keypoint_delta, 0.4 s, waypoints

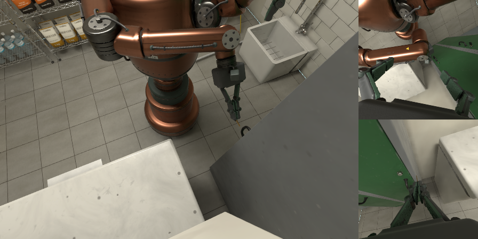R 196 600 267, 26 71 -65, -93 0 -37, 3. L 110 258 363, 0 100 0, 92 0 -39, 138. Camera 777, -2 92 38, 100 2 0

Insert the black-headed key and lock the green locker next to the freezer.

R551501515498499498506499501 L500500500500500500500500500
